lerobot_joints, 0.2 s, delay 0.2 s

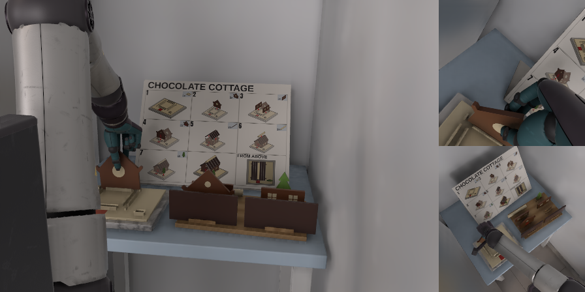R joints -26 25 -10 88 -8 30 18, 620 181 91, 2 -1 -100, 99 12 2, 3, tips 15 36 124, 24 54 125, 6 53 125, -10 43 56, -22 42 51. Torso joints 559. Base. Camera -307 -244 430, 94 18 -28, 19 -98 2
{"j1.pos": -26.3, "j2.pos": 24.8, "j3.pos": -9.7, "j4.pos": 88.4, "j5.pos": -8.0, "j6.pos": 29.7, "j7.pos": 17.6, "grip.pos": 3, "thumb_x.pos": 15.3, "thumb_y.pos": 35.7, "thumb_z.pos": 124.0, "index_x.pos": 24.2, "index_y.pos": 54.2, "index_z.pos": 125.1, "middle_x.pos": 5.7, "middle_y.pos": 52.9, "middle_z.pos": 124.9, "ring_x.pos": -10.5, "ring_y.pos": 43.5, "ring_z.pos": 56.2, "little_x.pos": -21.9, "little_y.pos": 41.7, "little_z.pos": 50.9, "t1.pos": 559.2, "forward.pos": 0.0, "left.pos": 0.0, "turn_left.pos": 0.0}

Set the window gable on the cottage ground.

{"j1.pos": -25.5, "j2.pos": 24.5, "j3.pos": -8.8, "j4.pos": 89.1, "j5.pos": -6.8, "j6.pos": 28.6, "j7.pos": 17.2, "grip.pos": 0, "thumb_x.pos": 16.1, "thumb_y.pos": 51.4, "thumb_z.pos": 118.5, "index_x.pos": 22.3, "index_y.pos": 47.9, "index_z.pos": 122.7, "middle_x.pos": 5.1, "middle_y.pos": 43.7, "middle_z.pos": 120.5, "ring_x.pos": -10.2, "ring_y.pos": 42.9, "ring_z.pos": 56.0, "little_x.pos": -21.2, "little_y.pos": 40.9, "little_z.pos": 51.3, "t1.pos": 559.3, "forward.pos": 0.0, "left.pos": 0.0, "turn_left.pos": 0.0}
